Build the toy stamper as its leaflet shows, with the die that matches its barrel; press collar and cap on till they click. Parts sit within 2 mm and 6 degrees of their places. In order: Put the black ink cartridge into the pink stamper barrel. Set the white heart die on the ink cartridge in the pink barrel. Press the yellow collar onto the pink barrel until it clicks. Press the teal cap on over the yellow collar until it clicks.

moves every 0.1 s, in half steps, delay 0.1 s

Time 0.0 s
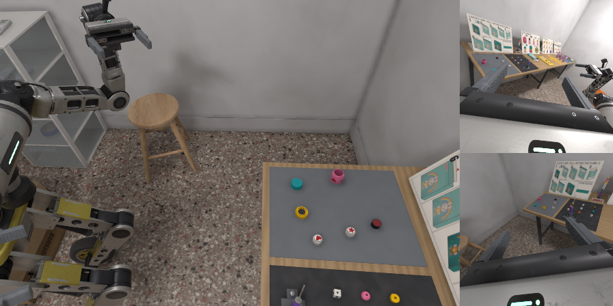C548 R413603292582529549555486417110e360654240 L427588416558507419421484441110e382655461

hold
B503500496
B509500486
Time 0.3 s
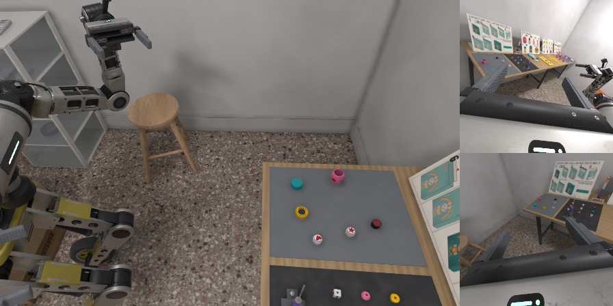C548 R413603292582529549555486417110e360654240 L427588416558507419421484442110e382655461

B518500472
B527499458
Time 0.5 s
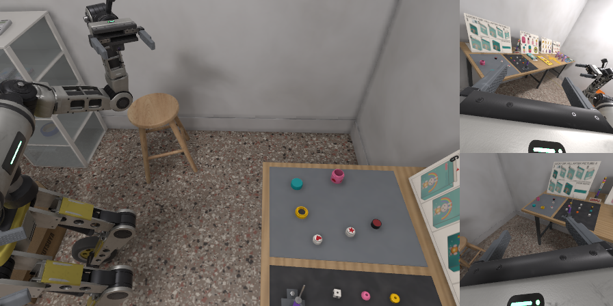C548 R414603290583529547552486416110e360654240 L431588414556507417419484444110e386655461

R501500498 L504500498 B535498447
B540498438
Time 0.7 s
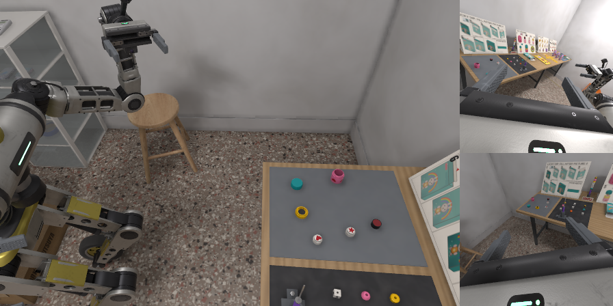C548 R415603285586529541546486412110e358654239 L441588408550507414415484450110e397655458

B544497431
B547497428
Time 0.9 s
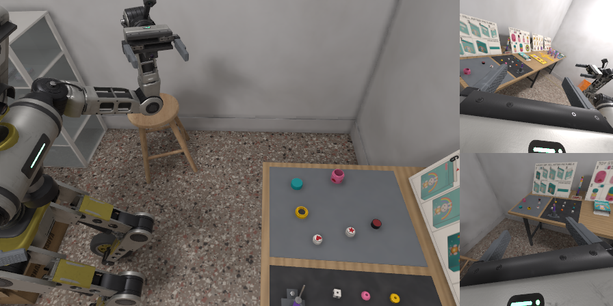C548 R416603279590529532537486408110e355654239 L455588397541507409411484458110e415655453

B548497427
R500502500 B546497429
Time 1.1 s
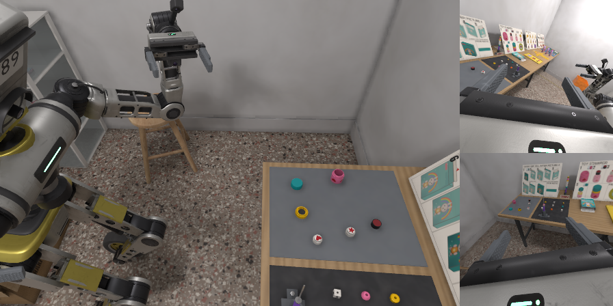C548 R418603271593529522527486405110e352654238 L469588385531507405407484468110e435655444

L498500499 B543497433
B538497441
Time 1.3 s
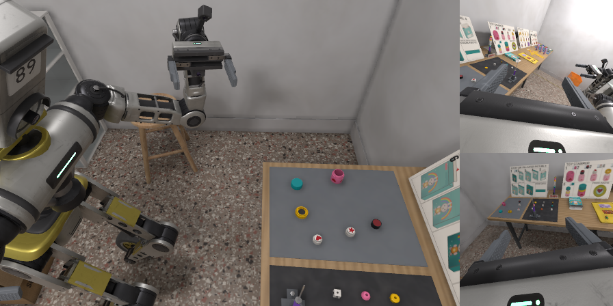C548 R418603263595529512516486402110e349655238 L481588371520507402404483479110e454655433

B531498451
L499500502 B524499462
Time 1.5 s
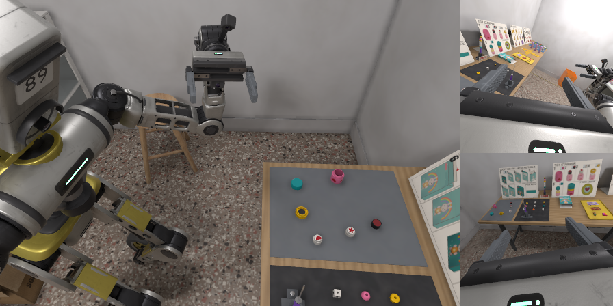C548 R417603257596529503508486401110e346655238 L489588359512507401402483487110e469655423

R499498502 B515500475
B506500490
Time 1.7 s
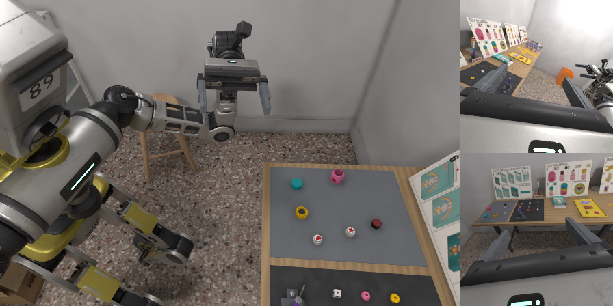C548 R416603254596529498502487401110e344655238 L494588351506507400402484493110e479655415

R501498503 L497498505
hold
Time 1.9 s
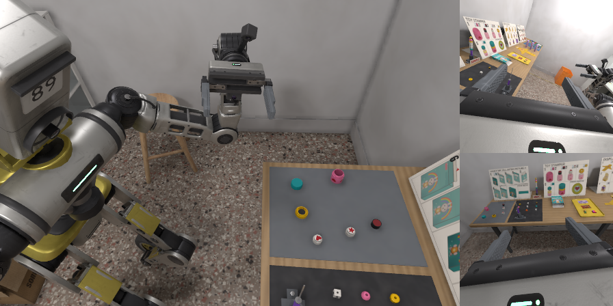C548 R416603253596529498502487401110e344655238 L494588350505507400402484493110e481655412

hold
hold
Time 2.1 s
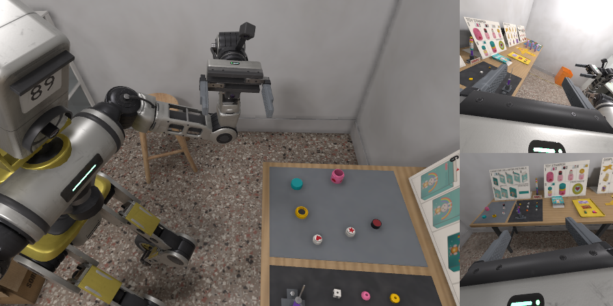C548 R416603254596529498502486401110e344654238 L494588351506507400402484493110e481655413

L519516496503494502496
L540534491509486504488
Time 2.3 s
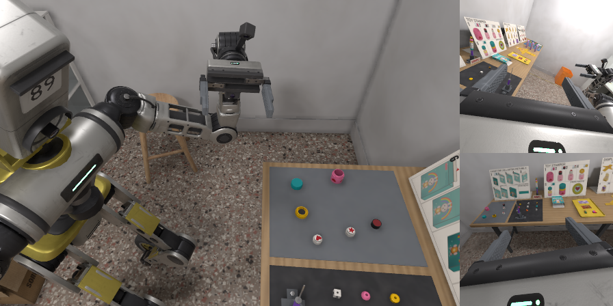C548 R416603253596529498502486401110e344654238 L494588351506507400402484493110e481655413

L561554488515480506500
L575566486517474507493
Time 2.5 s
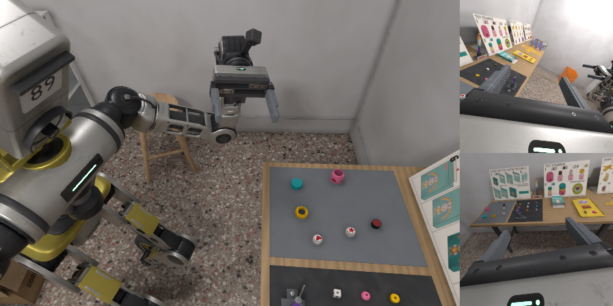C548 R416603253596529498502486401110e344654238 L500593350512512401403482486098e480656414

L583572484519470508500e489516509
L583572484519470508492e492512502
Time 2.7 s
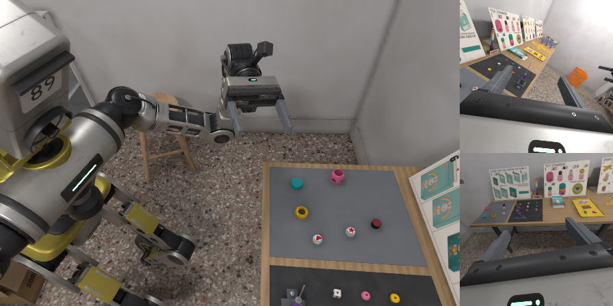C548 R416603253596529498502486401110e344654238 L509601348522519404405481474091e479658416

L583572484519472508500
L583572484519472508493
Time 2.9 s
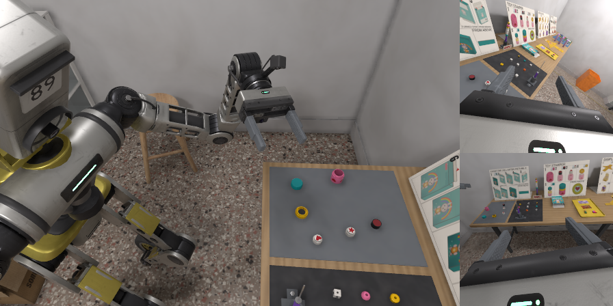C548 R416603253596529498502486401110e344654238 L518608346532527409409480463083e478659416

L583572484519470508500
L582570486519470508493
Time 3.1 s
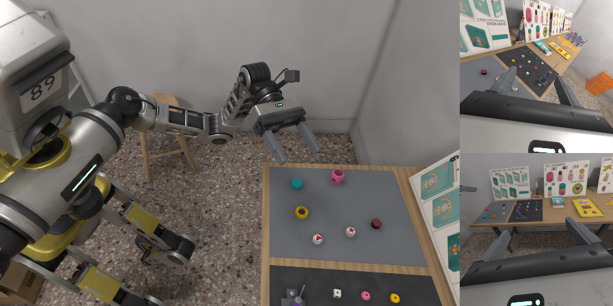C548 R416603253596529498502486401110e344654238 L527616344540534415414481452076e478659416

L582570486519470508500
L582570486519470508492e509496472
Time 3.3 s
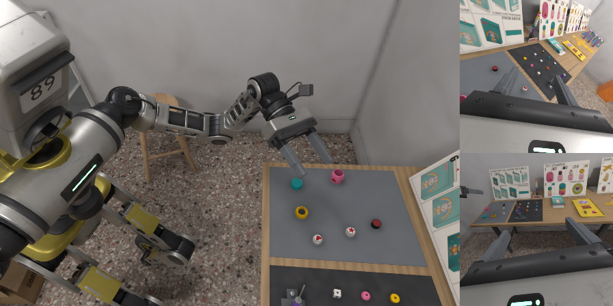C548 R416603253596529498502486401110e344654238 L536624343548541422421482442069e478659415

L582570486519472508500e510496463
L581568485519472508493
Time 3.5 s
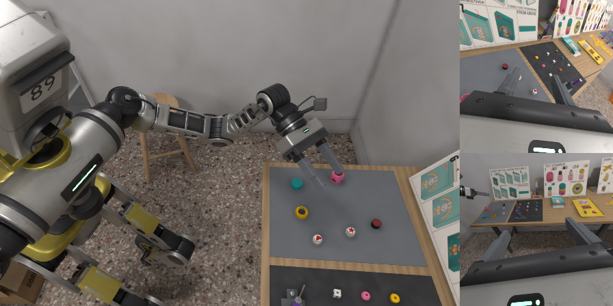C548 R416603253596529498502486401110e344654238 L545632341554548431428484432061e479659413

L581568485517470507500
L581566485517472507493
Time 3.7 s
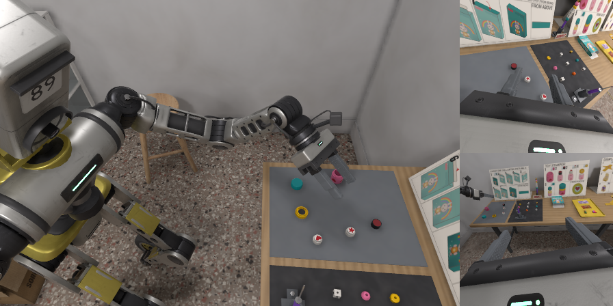C548 R416603253596529498502486401110e344654238 L554640340559555441436487424054e480658409

L581568485517472507500
L576564484517472507495e520460456
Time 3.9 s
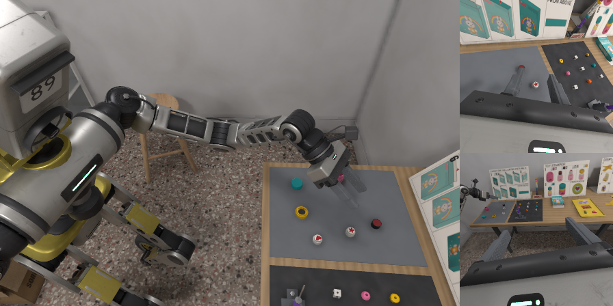C548 R416603253596529498502486401110e344654238 L563647338563560451445491417047e482656404

L568558486515476506500e522450467
L558546489514480505500e520448467
